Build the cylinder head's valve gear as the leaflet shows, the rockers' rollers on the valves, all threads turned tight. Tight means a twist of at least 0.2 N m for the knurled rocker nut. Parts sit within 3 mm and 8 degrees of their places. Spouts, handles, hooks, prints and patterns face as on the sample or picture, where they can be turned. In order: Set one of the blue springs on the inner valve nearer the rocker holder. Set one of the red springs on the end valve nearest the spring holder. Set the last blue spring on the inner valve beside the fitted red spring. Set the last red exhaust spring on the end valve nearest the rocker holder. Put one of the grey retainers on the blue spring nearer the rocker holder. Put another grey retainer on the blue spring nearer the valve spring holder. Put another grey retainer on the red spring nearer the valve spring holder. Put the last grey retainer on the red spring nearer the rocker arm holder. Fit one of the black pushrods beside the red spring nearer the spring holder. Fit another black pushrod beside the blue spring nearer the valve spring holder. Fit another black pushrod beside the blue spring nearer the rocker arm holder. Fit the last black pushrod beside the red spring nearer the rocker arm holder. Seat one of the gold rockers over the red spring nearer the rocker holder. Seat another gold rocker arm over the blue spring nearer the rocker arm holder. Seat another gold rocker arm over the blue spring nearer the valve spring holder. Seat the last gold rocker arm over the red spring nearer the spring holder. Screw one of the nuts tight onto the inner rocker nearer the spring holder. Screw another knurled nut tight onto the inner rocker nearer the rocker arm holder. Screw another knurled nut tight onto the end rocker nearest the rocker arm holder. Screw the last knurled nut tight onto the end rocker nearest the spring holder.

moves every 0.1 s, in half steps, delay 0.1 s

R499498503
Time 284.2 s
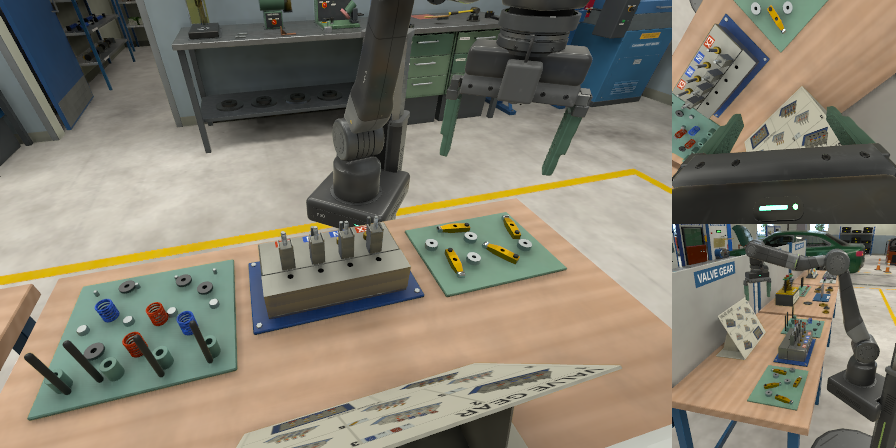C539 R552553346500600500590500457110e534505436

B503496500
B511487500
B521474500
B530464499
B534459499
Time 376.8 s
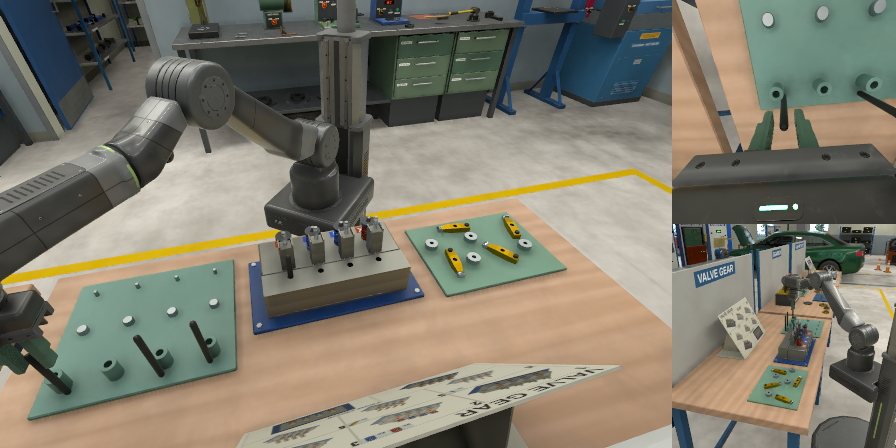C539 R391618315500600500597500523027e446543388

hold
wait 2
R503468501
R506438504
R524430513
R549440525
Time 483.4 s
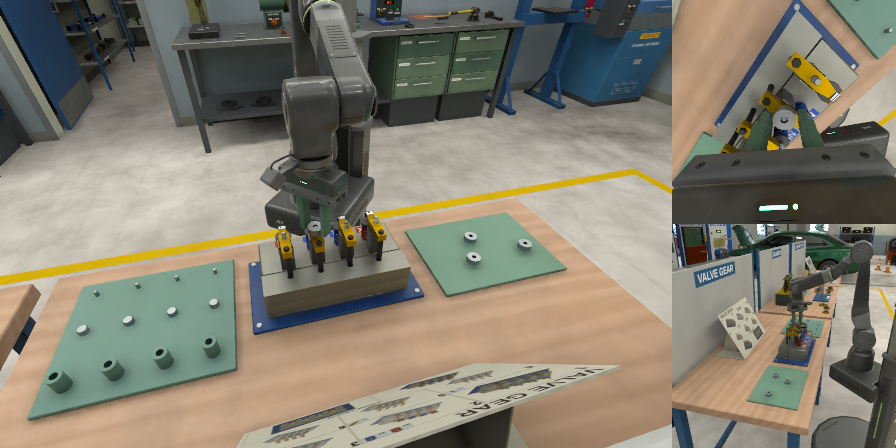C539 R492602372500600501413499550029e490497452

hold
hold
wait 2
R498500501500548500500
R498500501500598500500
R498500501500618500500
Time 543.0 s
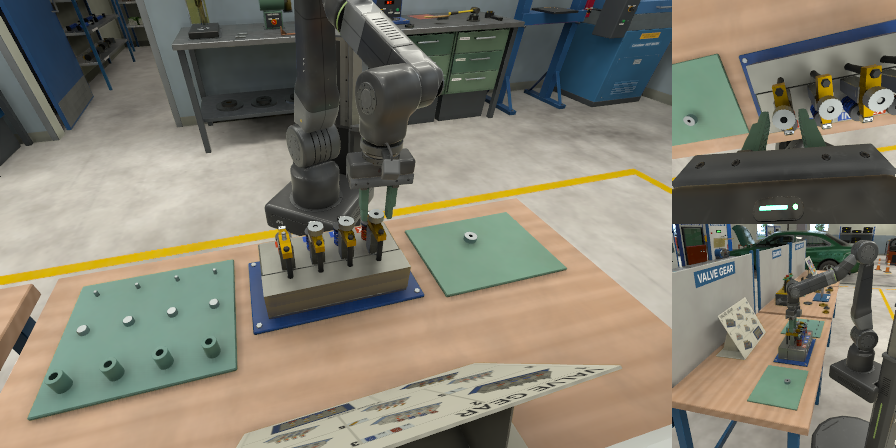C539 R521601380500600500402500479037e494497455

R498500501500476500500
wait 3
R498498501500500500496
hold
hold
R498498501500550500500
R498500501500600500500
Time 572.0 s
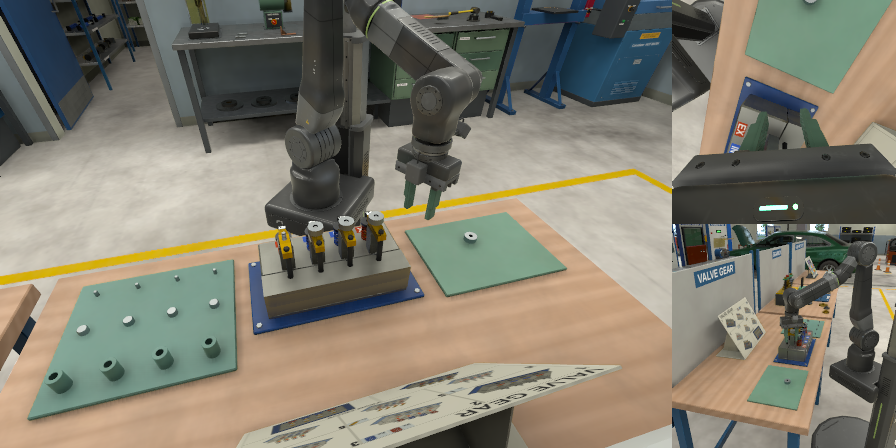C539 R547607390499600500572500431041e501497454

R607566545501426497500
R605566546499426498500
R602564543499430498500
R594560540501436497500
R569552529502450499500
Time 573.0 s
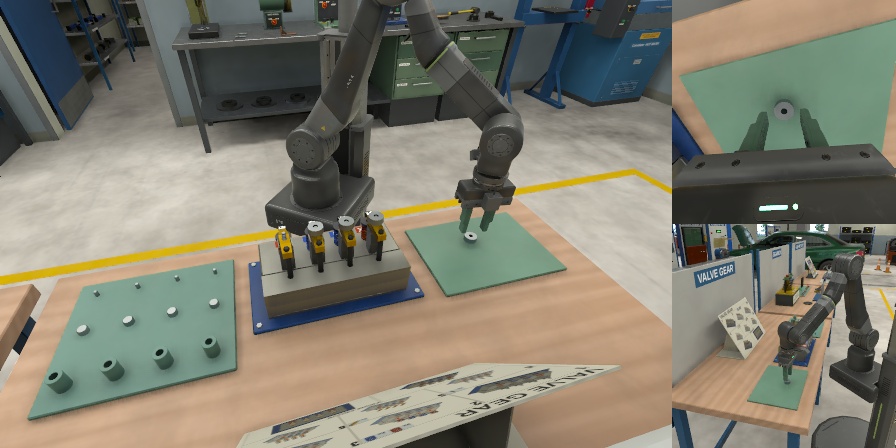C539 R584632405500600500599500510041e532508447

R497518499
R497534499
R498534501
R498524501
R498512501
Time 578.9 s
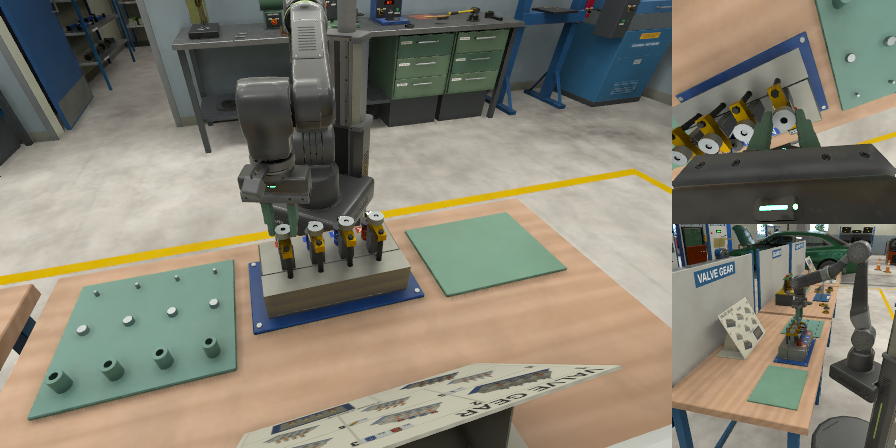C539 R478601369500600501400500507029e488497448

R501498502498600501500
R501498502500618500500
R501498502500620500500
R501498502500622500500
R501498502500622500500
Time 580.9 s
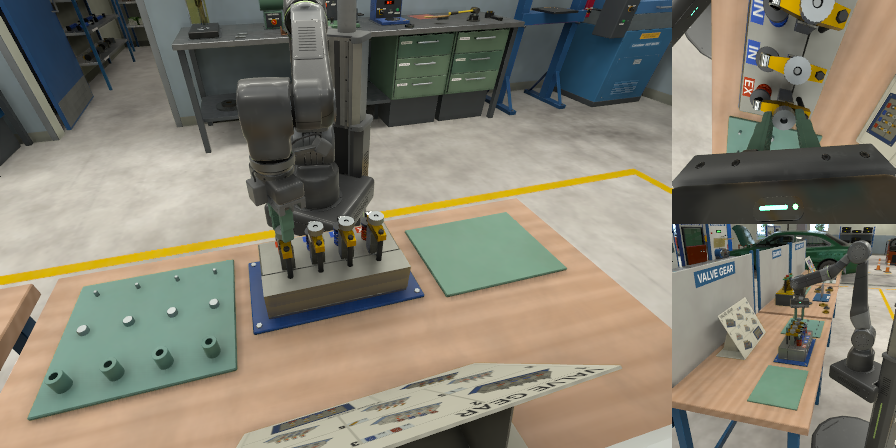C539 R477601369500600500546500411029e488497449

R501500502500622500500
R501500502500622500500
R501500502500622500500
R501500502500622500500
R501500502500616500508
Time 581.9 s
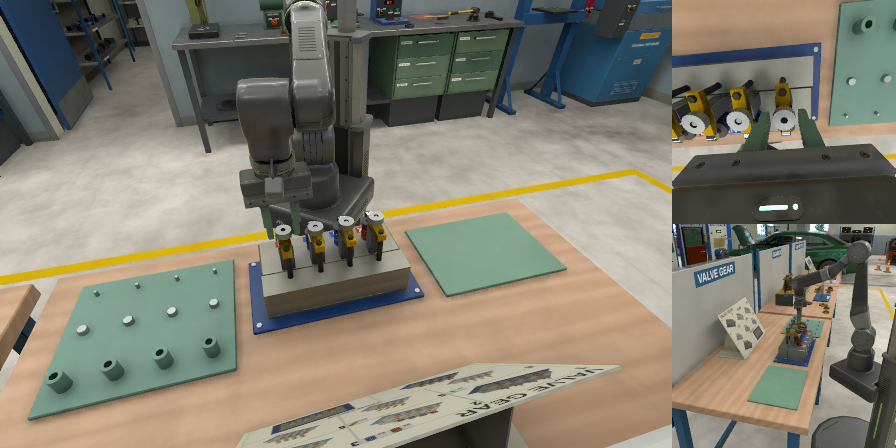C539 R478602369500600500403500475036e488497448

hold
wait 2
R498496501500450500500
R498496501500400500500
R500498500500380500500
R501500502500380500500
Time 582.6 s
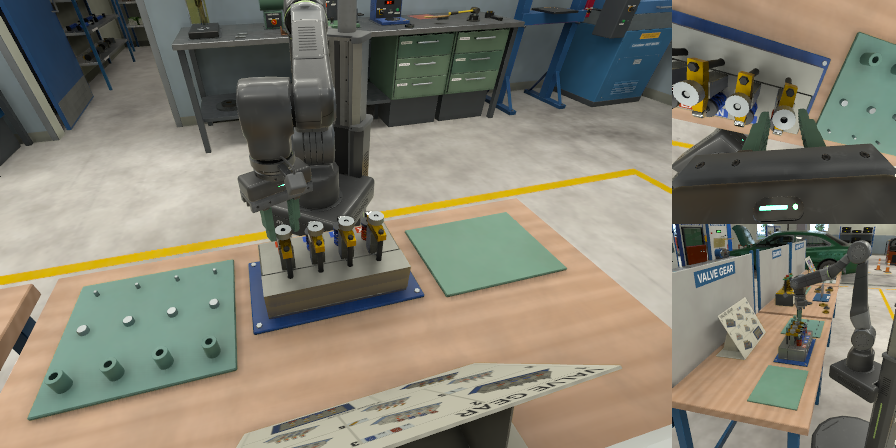C539 R478601369500600500424500435037e488497449

R501498502500380500500
R498498501500380500500
R498500501500378500500
R498500501500378500500
R501498502500378500500
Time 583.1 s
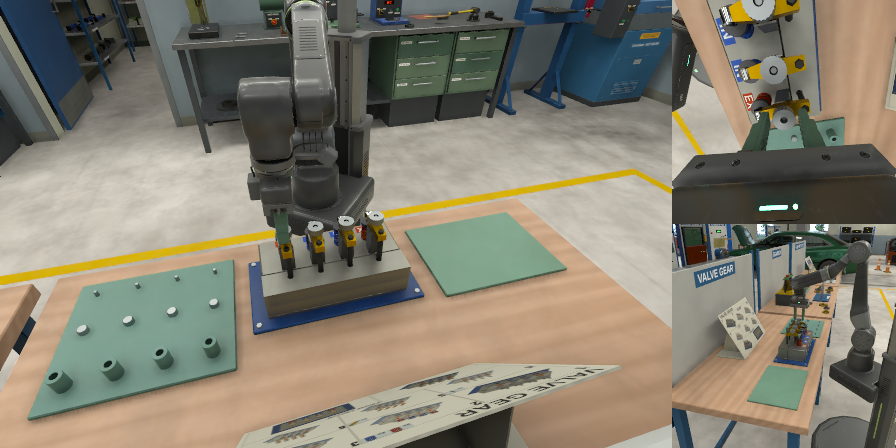C539 R478601369499600500526500403037e488497449

R501498502500380500500
R501500502502380499500
R498500501502378499500
R498500501500378500500
R499500503500380500500
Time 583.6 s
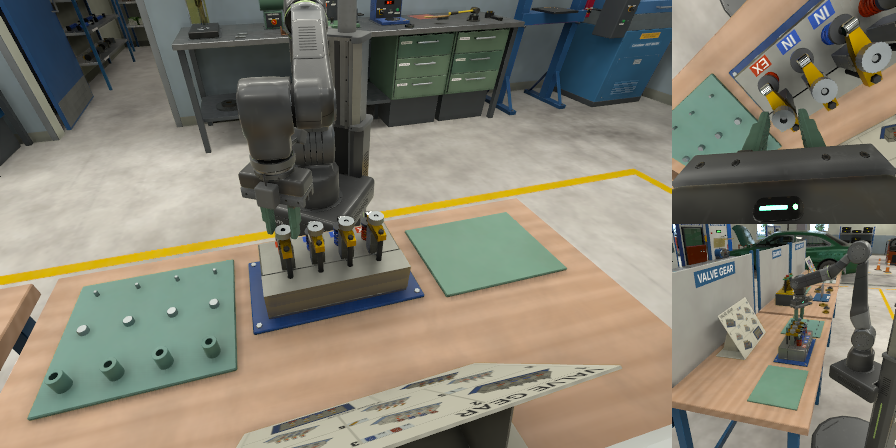C539 R478601369500600500598500481037e488497449

R501498502500380500500
R500498500500378500500
R500500500500378500500
R499500503500380500500
R499500503500380500500
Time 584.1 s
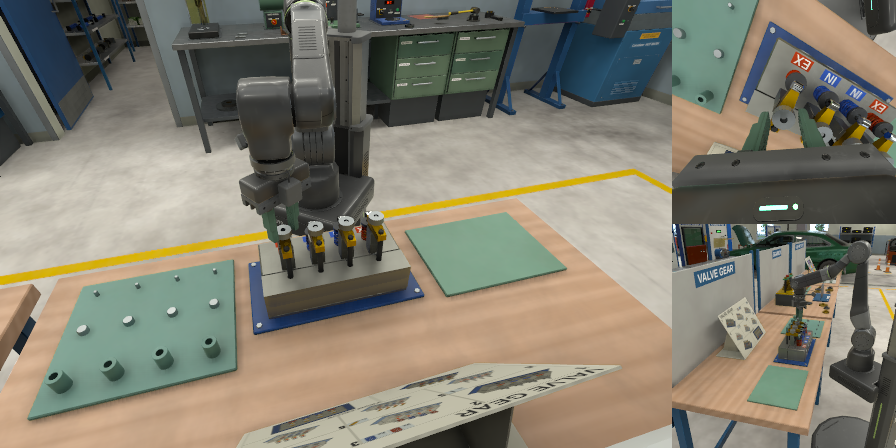C539 R478601369500600500560500580037e488497449

R499498503500378500500
R500498500500378500500
R500498500500380500500
R500500500500380500500
R499500503500378500500
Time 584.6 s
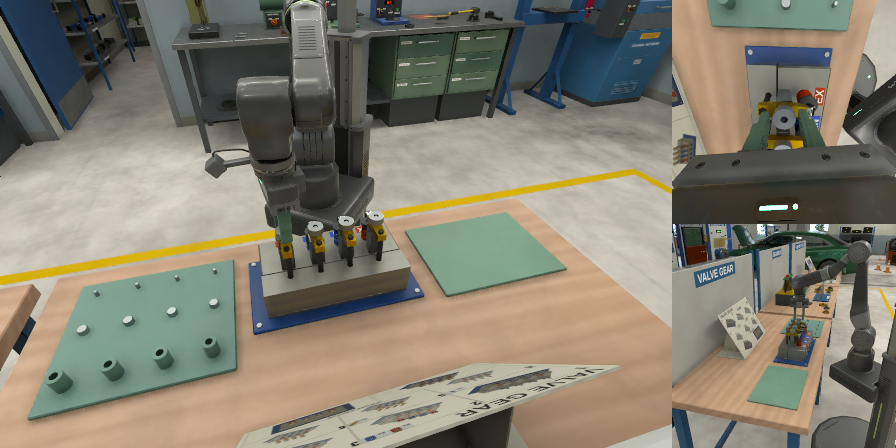C539 R478601369500600500455500589037e488497449

R499500503500378500500
R499500503500386500488
R500500500500414500500
R500498500500448500500
R500498500499476498500
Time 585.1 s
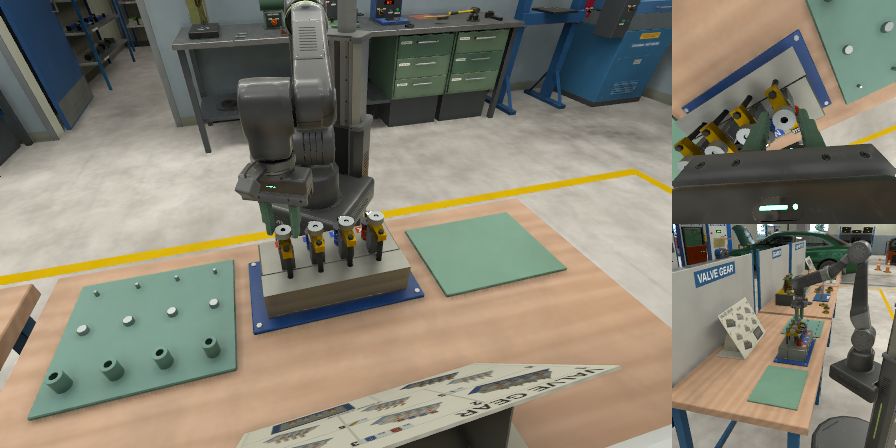C539 R478601369499600500401499515029e488497449

hold
hold
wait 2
R501498502500550500500
R501498502500600500500
R501498502500620500500
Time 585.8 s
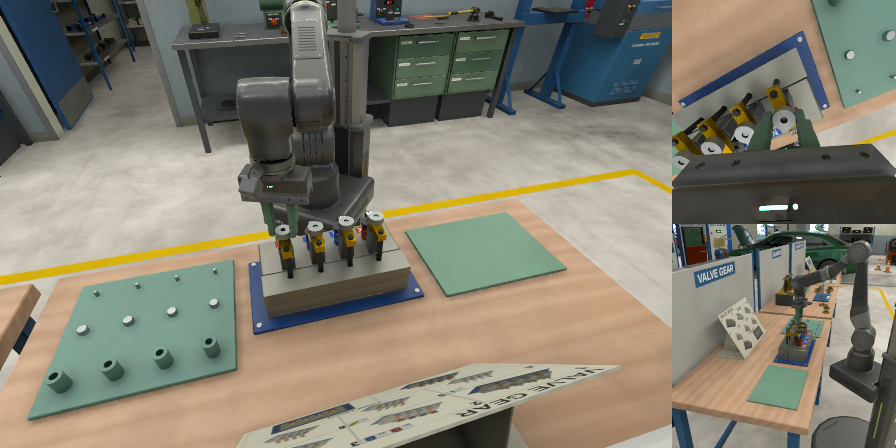C539 R478601369500600500402500522028e488497449

R501498502500620500500
R501498502500620500500
R501498502500622500500
R501498502500622500500
R501498502500622500500
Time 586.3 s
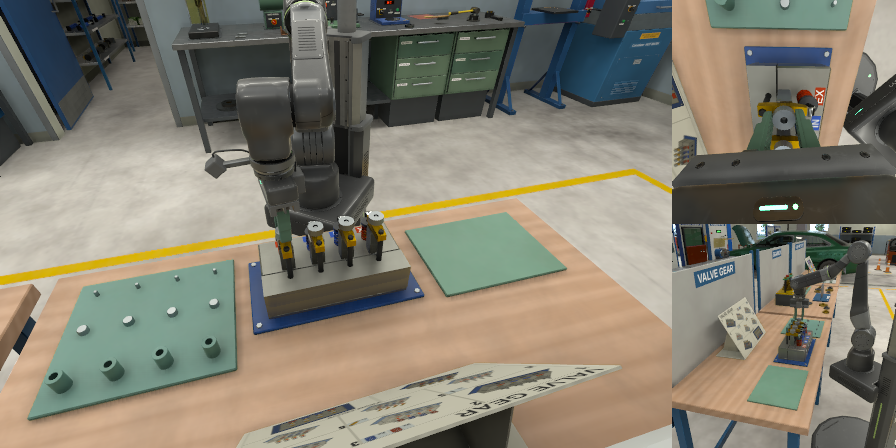C539 R478601369500600500477500597028e488497449

R501498502500620500500
R501498502500620500500
R501498502500622500500
R501498502500622500500
R501498502500622500500
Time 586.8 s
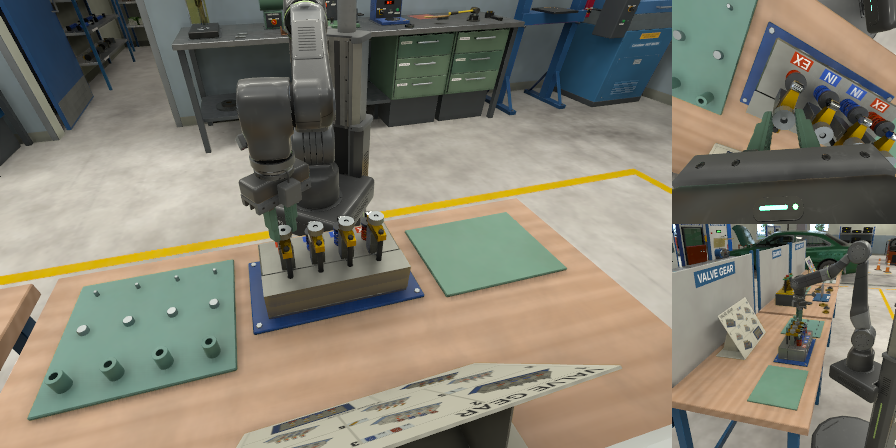C539 R478601369500600500577500563028e488497449

R501498502500622500500
R501498502500620500500
R501498502500620500500
R501498502500622500500
R501498502500622500500
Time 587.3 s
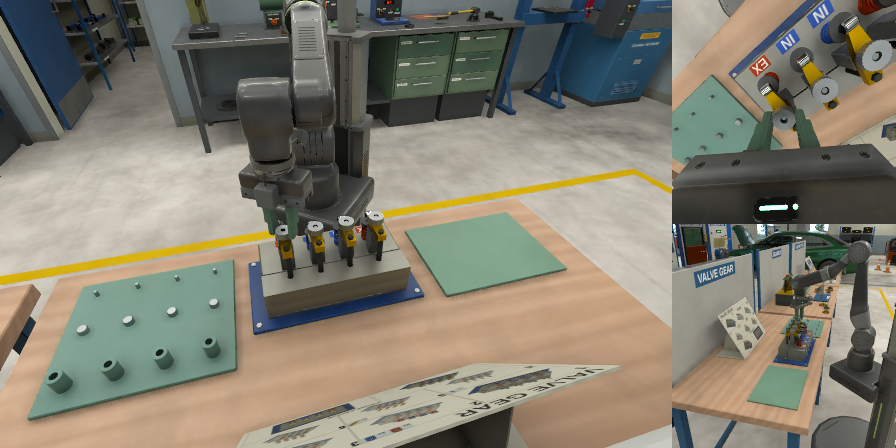C539 R478601369500600500591500458028e488497449

R501498502500620500500
R501498502500620500500
R501498502500622500500
R501498502500622500500
R501498502500622500500
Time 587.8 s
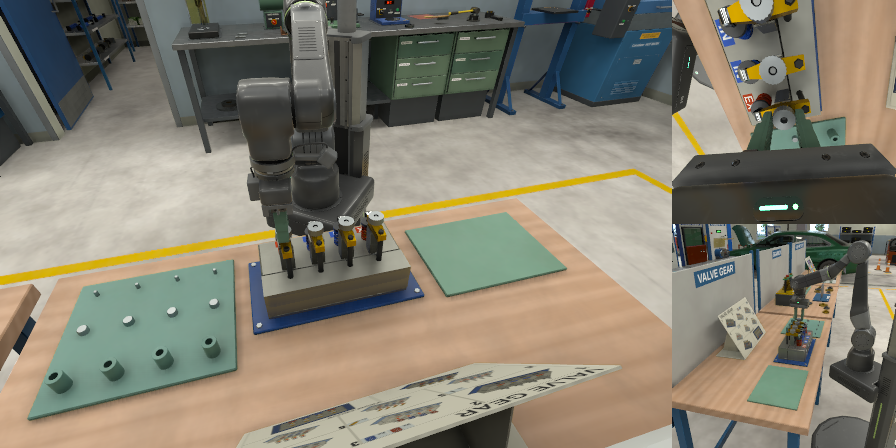C539 R478602369500600500502500400028e488497449

R501498502500622500500
R501498502500622500500
R501498502500614500510
R501498502500586500508
R501498502500552500500
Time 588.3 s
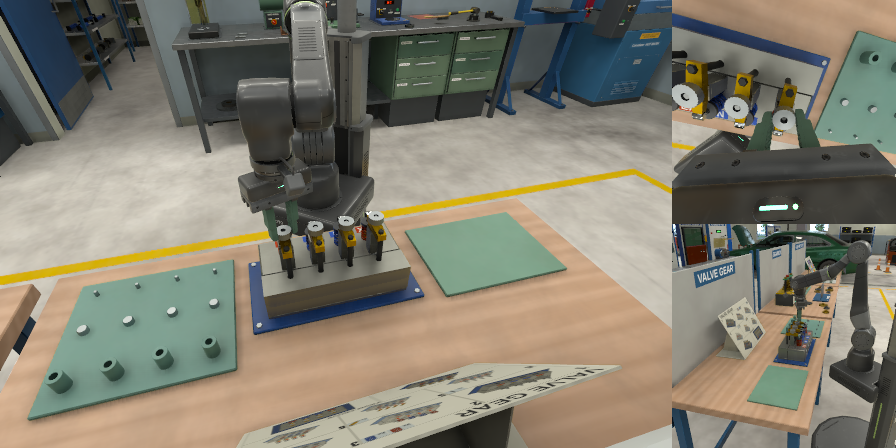C539 R478602369500600500411500454028e488497449

R501498502500524500500
hold
hold
hold
hold
R498500501500450500500
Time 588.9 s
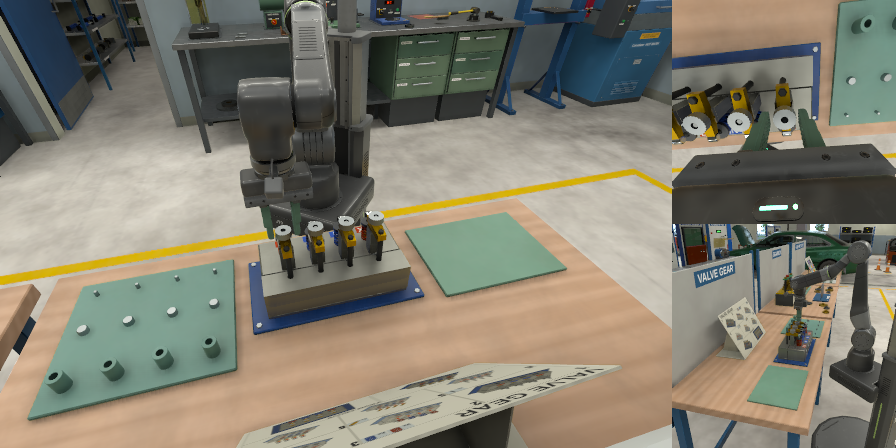C539 R478601369500600500403500476036e488497449

R498500501500400500500
R498500501500380500500
R499500503500380500500
R501500502500380500500
R501498502500378500500
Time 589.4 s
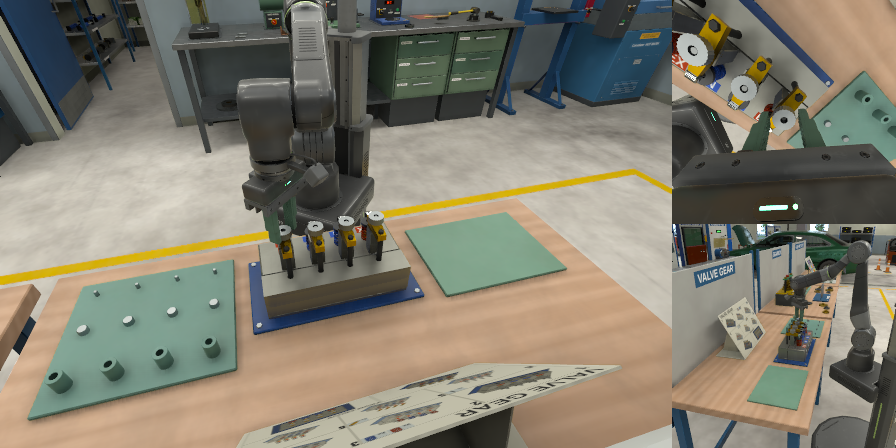C539 R477602369500600500449500414036e488497449

R500498500500378500500
R498500501500380500500
R498500501500380500500
R499500503500378500500
R501498502500378500500
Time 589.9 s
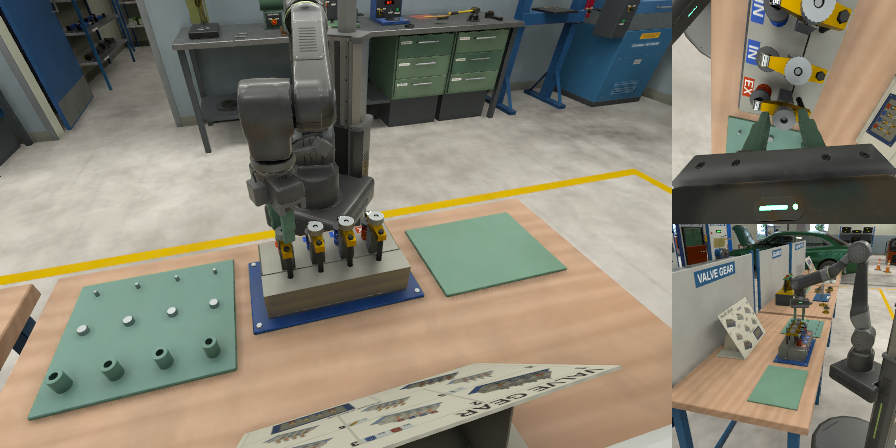C539 R477602369500600500564500424036e488497449

R500498500500378500500
R500500500500378500500
R499500503500380500500
R499500503500380500500
R498498501500378500500
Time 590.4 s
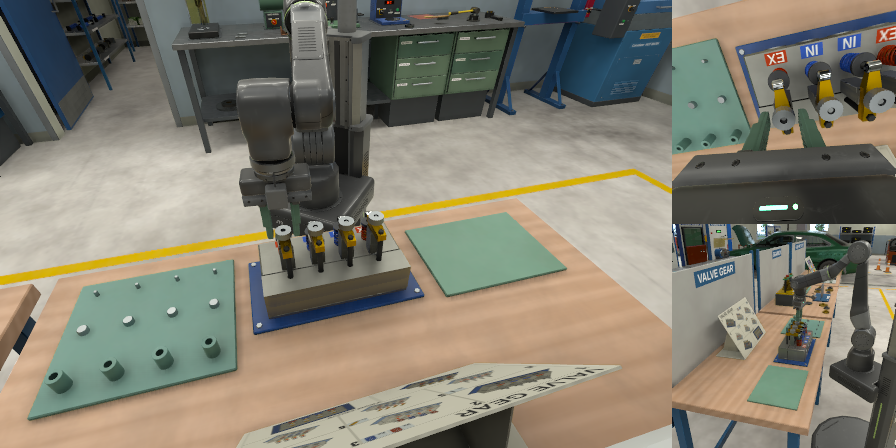C539 R478602369500600500599500514036e488497449

R500498500500378500500
R501500502500380500500
R501500502500380500500
R499500503500378500500
R498498501498378501500
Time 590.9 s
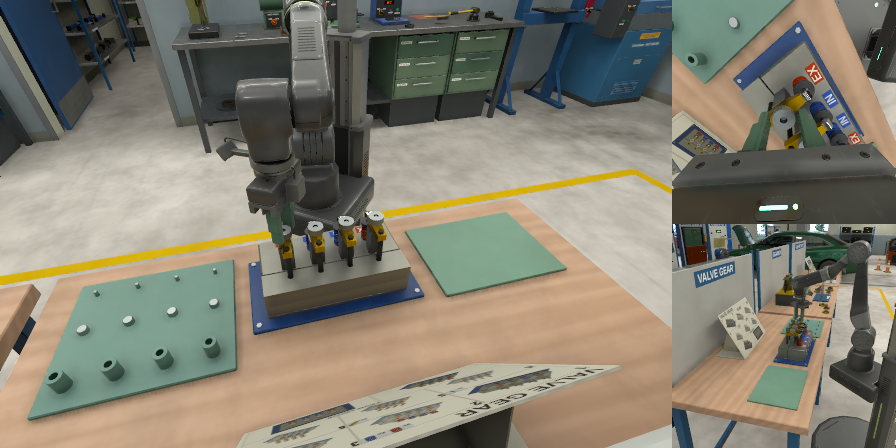C539 R478602369501600500520500598036e488497448

R498498501498380501500
R501498502500380500500
R501500502500378500500
R500500500500378500500
R498500501500384500488
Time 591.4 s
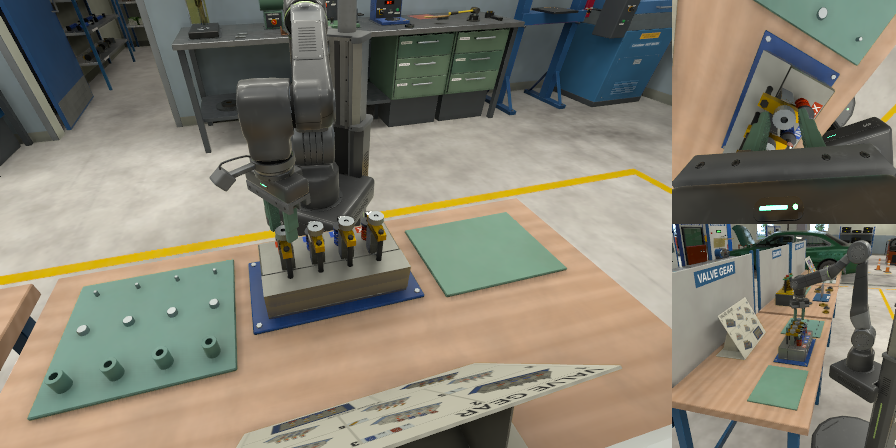C539 R478602369500600500420500560036e488497448

R499498503500414500500
R499498503500448500500
R501498502500476500500
R500500500
hold
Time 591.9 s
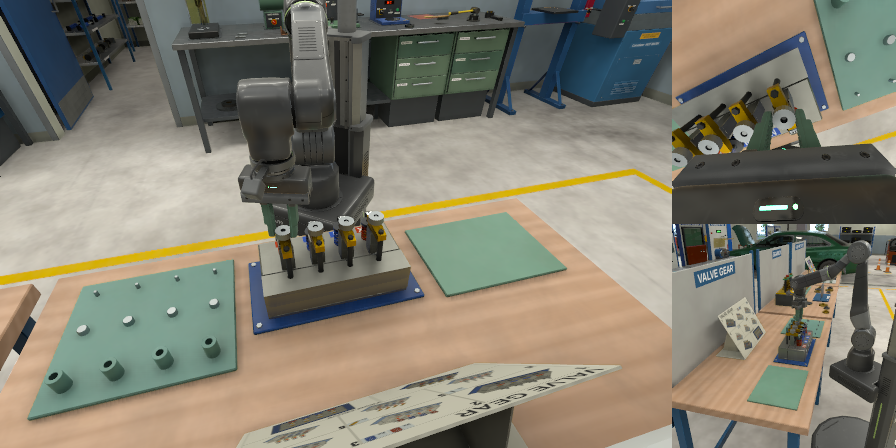C539 R478601369500600501400500508029e488497448

hold
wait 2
R500500500500550500500
R500500500500600500500
R500500500500620500500
R500500500500620500500
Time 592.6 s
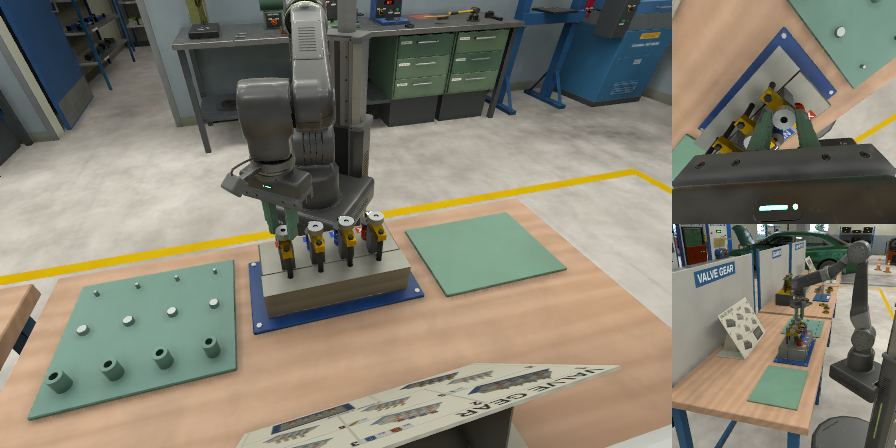C539 R478602369500600501415500552029e488497448

R500500500500622500500
R498500501500622500500
R498500501500620500500
R498500501500620500500
R499500503500622500500
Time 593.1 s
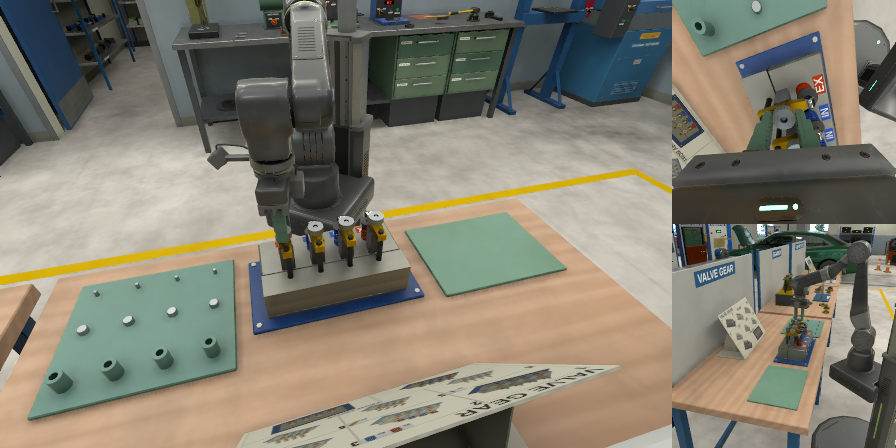C539 R478602369501600500510500600029e488497448

R499500503500622500500
R499500503500622500500
R499500503500622500500
R499500503500620500500
R499500503500620500500
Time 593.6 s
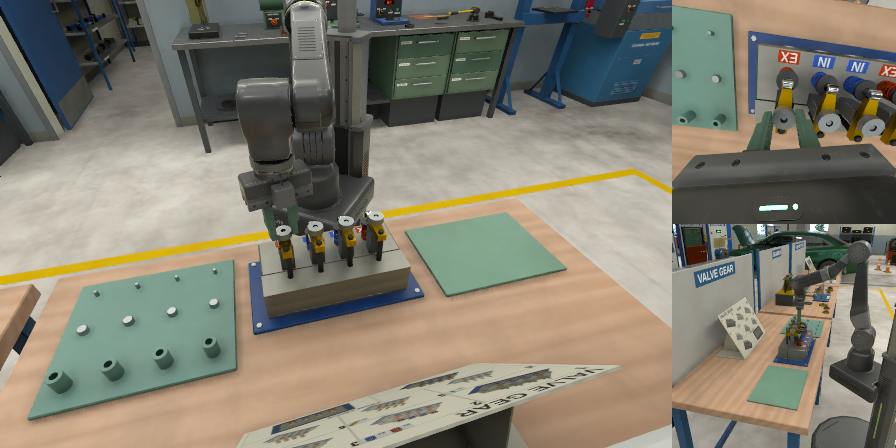C539 R478602369500600499594500534029e488497449

R499500503500622500500
R499500503500622500500
R501500502500622500500
R501500502500622500500
R501500502500620500500
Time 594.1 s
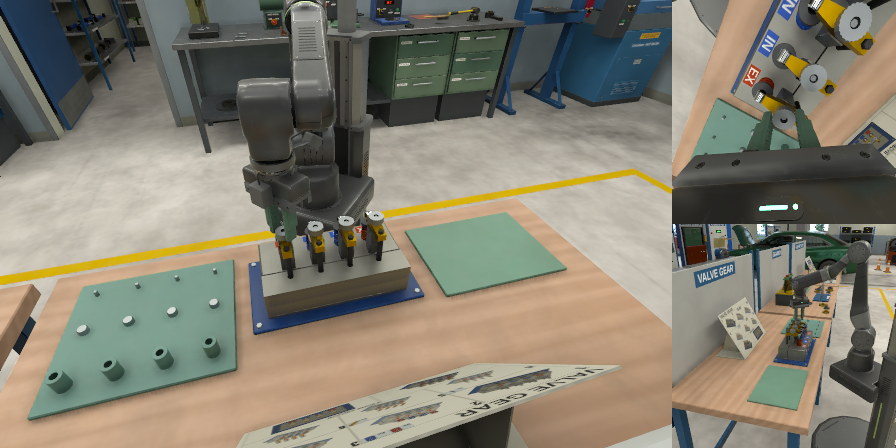C539 R477602369500600499572500430029e488497449

R501500502500620500500
R501500502500622500500
R501500502500622500500
R501500502500620500500
R501500502500620500500
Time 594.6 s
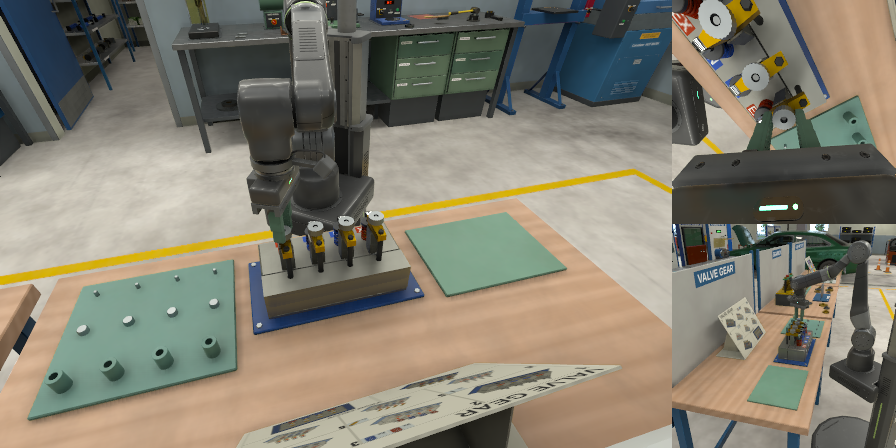C539 R477602369499600500469500405029e488497449

R501500502500622500500
R501500502499616498510
R501500502499586498508
R500500500500552500500
R500500500500524500500
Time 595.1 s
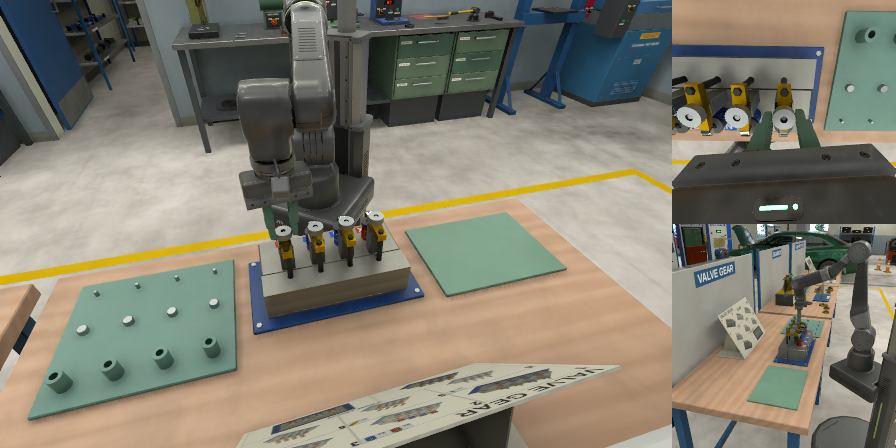C539 R478602369500600500405500470029e488497449

hold
hold
hold
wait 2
R499500503500450500500
R499500503500402500500
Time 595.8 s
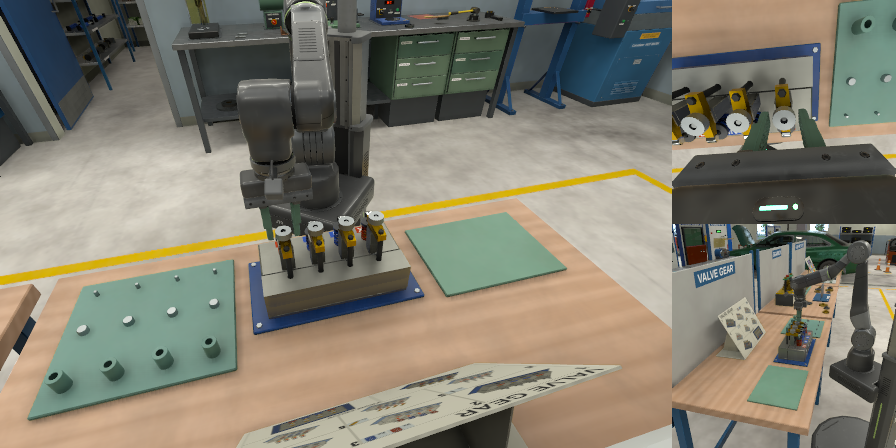C539 R478602369500600500404500472037e488497448

R501500502500382500500
R500500500500380500500
R498498501500378500500
R498498501500378500500
R501498502500378500500
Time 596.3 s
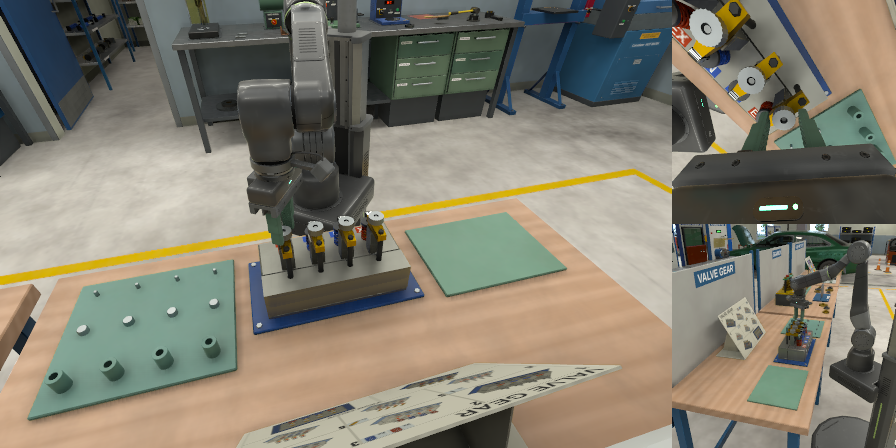C539 R477602369500600500481500402037e488497448

R501500502500378500500
R499500503500380500500
R498500501500380500500
R500500500500378500500
R500500500500378500500
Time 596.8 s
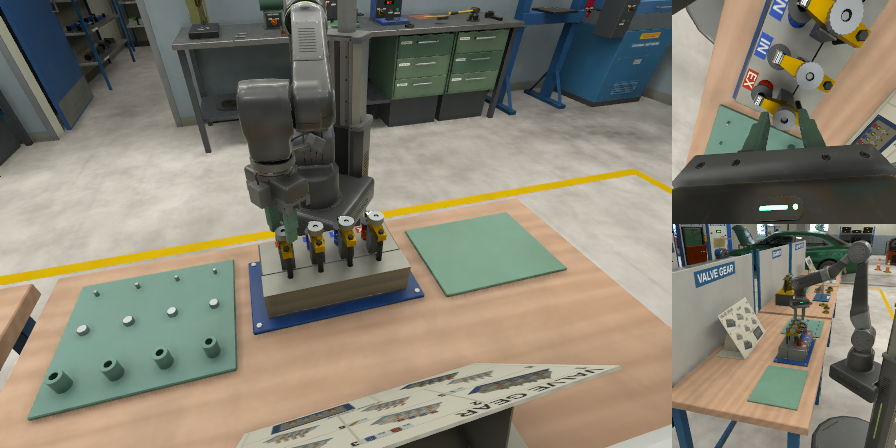C539 R477602369500600500580500440037e488497449

R501498502500380500500
R499498503500380500500
R499498503500378500500
R498500501500378500500
R500500500500380500500
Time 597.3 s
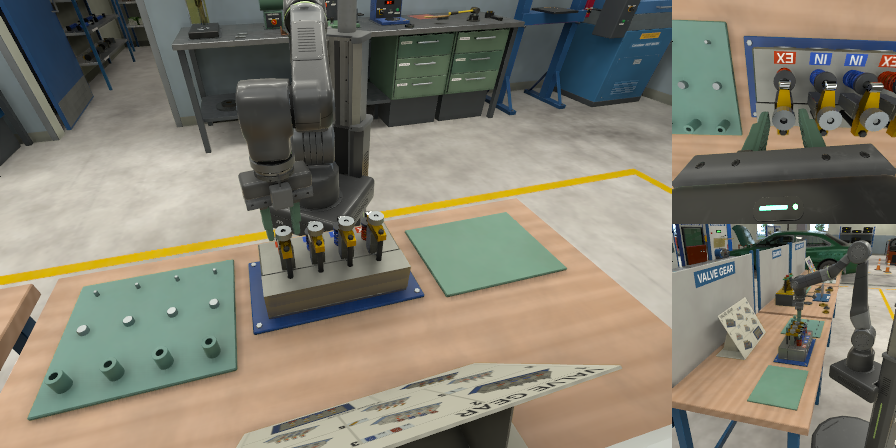C539 R478602369500600500589500546037e488497449

R500500500500380500500
R501498502500378500500
R499498503498378501500
R499500503498380501500
R499500503500380500500
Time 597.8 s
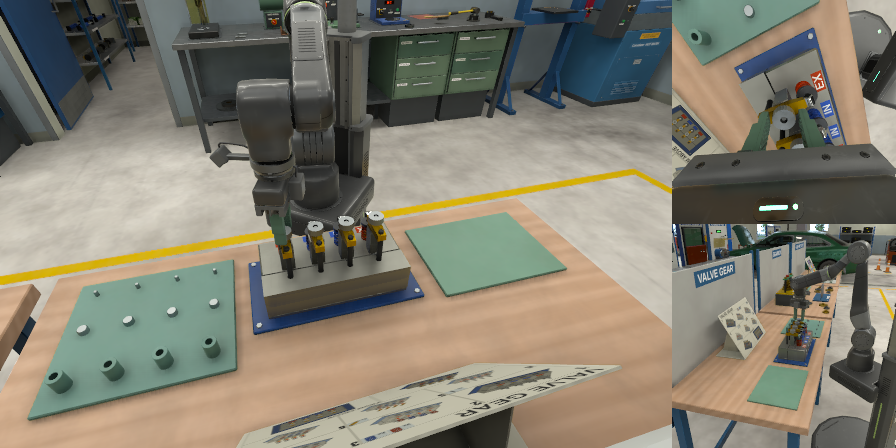C539 R478602369500600500498500600037e488497448

R500500500500378500500
R500498500500378500500
R499498503500380500500
R499500503500386500488
R498500501500414500500
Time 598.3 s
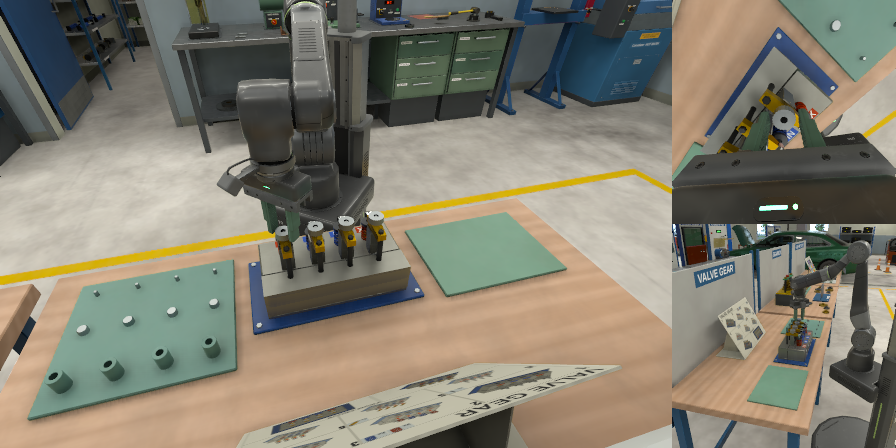C539 R478602369500600500409500542037e488497448

R500500500500448500500
R500498500500476500500
hold
hold
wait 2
R499498503500550500500
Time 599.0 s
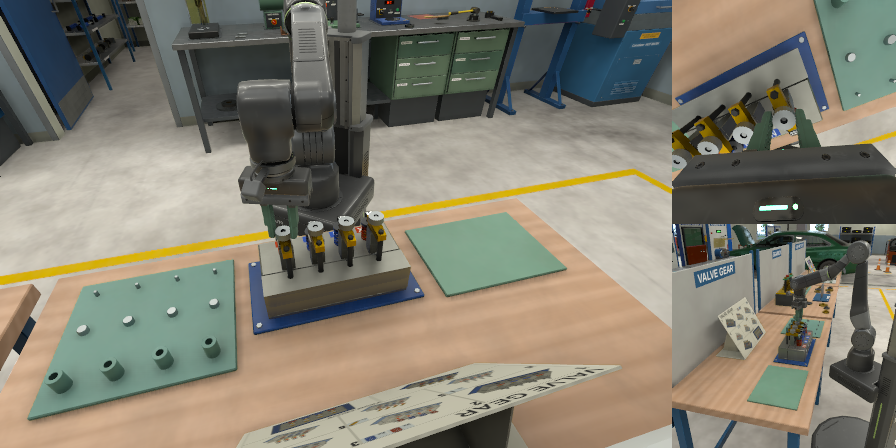C539 R478602369500600500400500509029e488497448

R501498502500600500500
R501498502500618500500
R501498502500620500500
R501498502500622500500
R501498502500622500500
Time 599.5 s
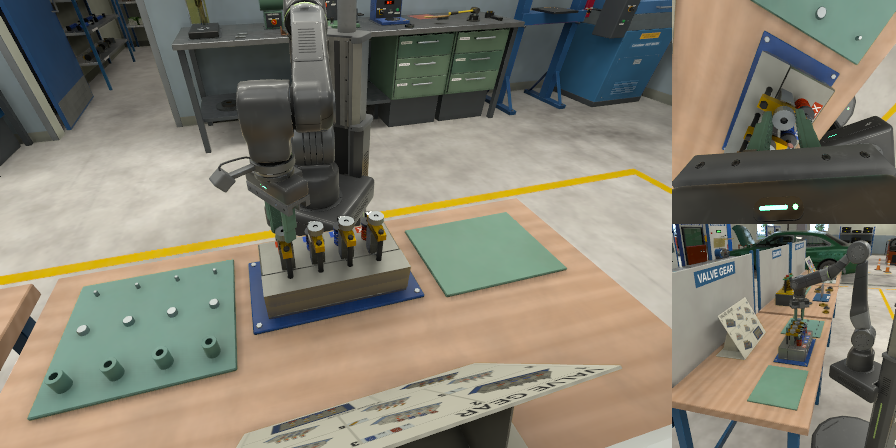C539 R478602369500600500437500578029e488497448

R501498502500620500500
R501498502500620500500
R501498502500622500500
R501498502500622500500
R501498502500620500500
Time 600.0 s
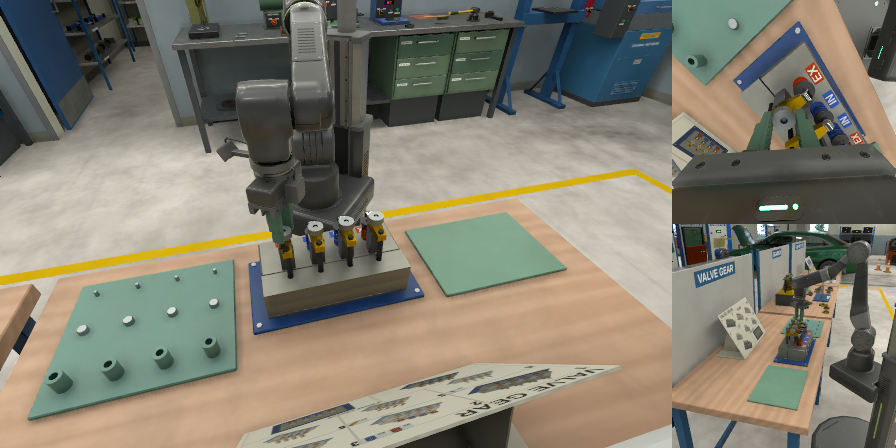C539 R478602369500600500542500591029e488497448

R501498502500620500500
R501498502500622500500
R501498502500622500500
R501500502500622500500
R501500502500620500500
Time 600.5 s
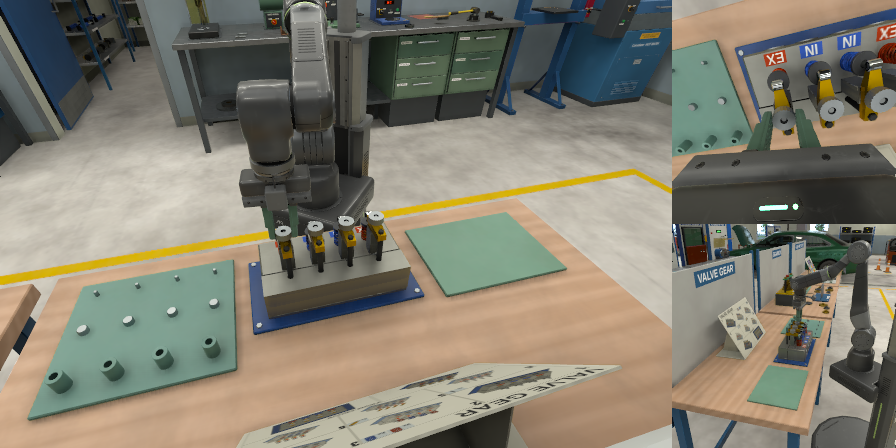C539 R478602369500600500600500501029e488497448

R501500502500620500500
R499500503500622500500
R499500503500622500500
R499500503500620500500
R501500502500620500500
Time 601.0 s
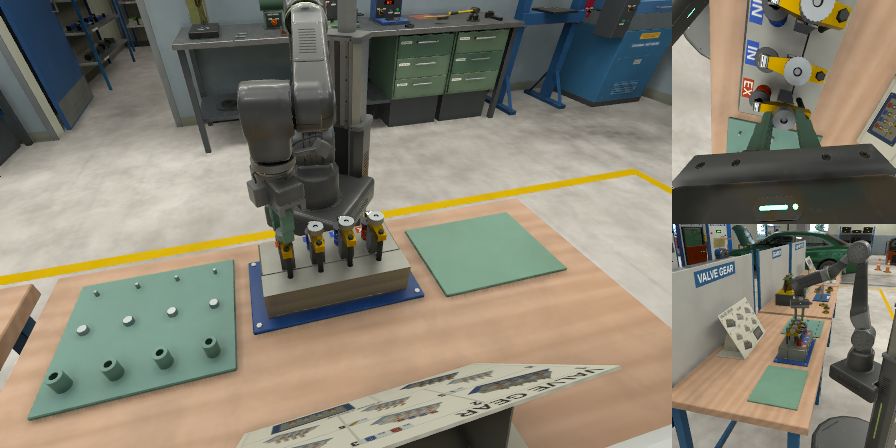C539 R478602369500600500554500416029e488497448

R501500502500622500500
R499500503500622500500
R499500503500622500500
R499500503500622500500
R499500503500614500510
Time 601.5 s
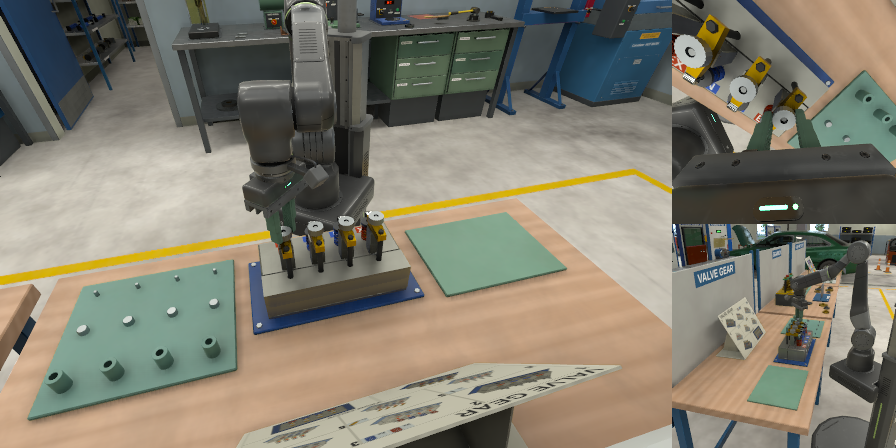C539 R478602369500600500439500421029e488497448

R499498503500586500508
R501498502500552500500
R501498502500524500500
hold
hold
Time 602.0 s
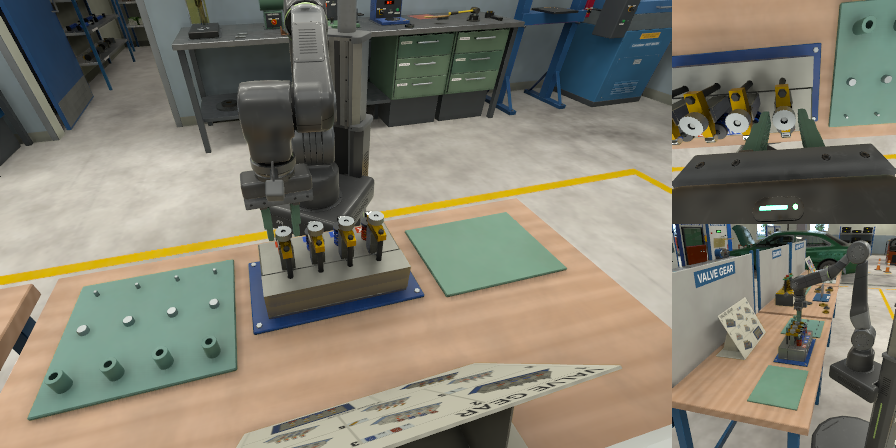C539 R478602369500600500403500476039e488497448

R498500501
hold
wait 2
R501498502500450500500
R501498502500400500500
R498498501500380500500
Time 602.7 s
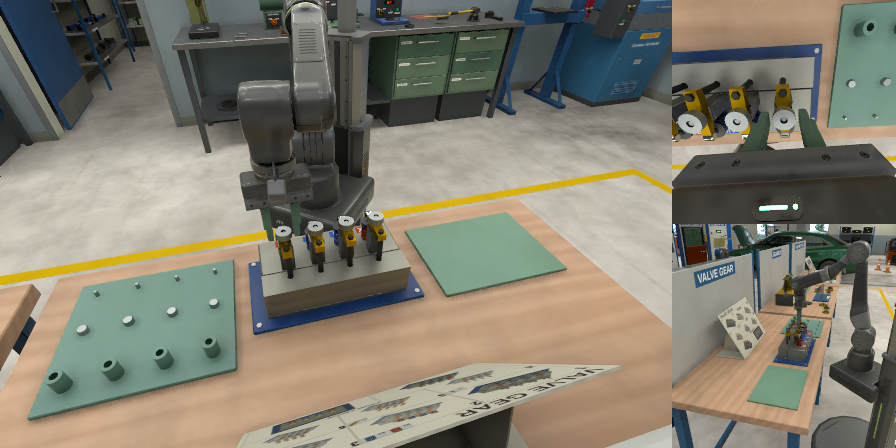C539 R478602369500600500407500463037e488497448

R498500501500380500500
R500500500500380500500
R501500502500380500500
R499498503500378500500
R499498503502378499500
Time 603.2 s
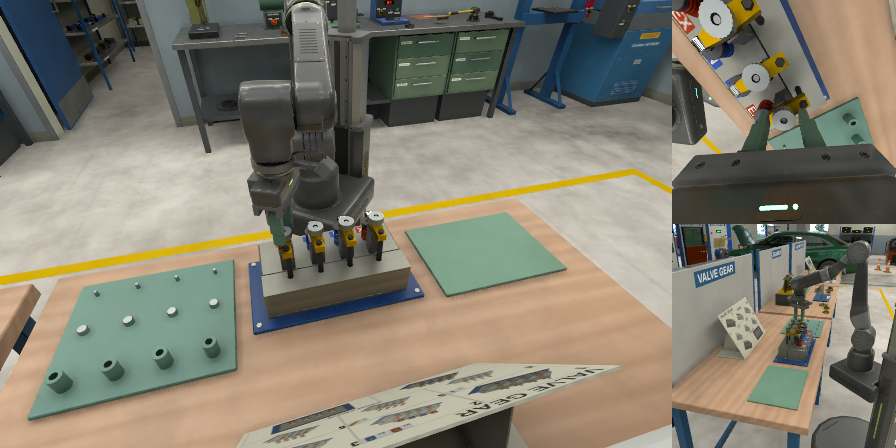C539 R478602369499600500492500400037e488497448

R498500501502380499500
R500500500500380500500
R500500500500378500500
R501498502500378500500
R499500503500380500500
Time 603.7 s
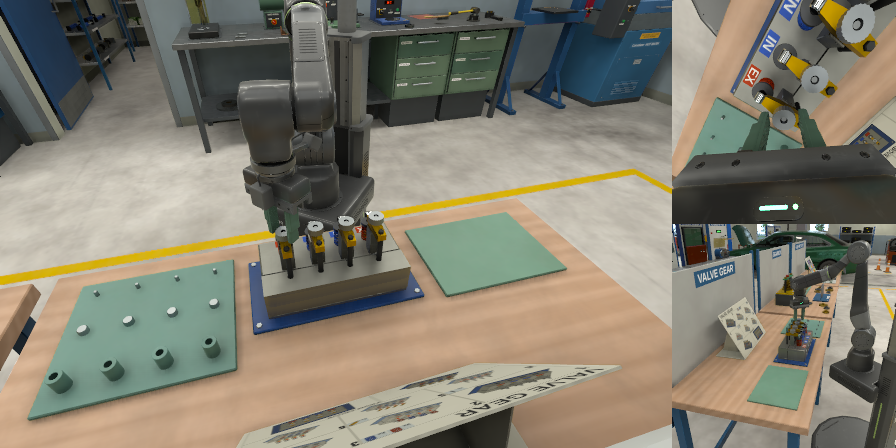C539 R478602369500600500586500449037e488497448

R499500503500380500500
R500500500500378500500
R500498500500378500500
R498498501500380500500
R499498503500380500500
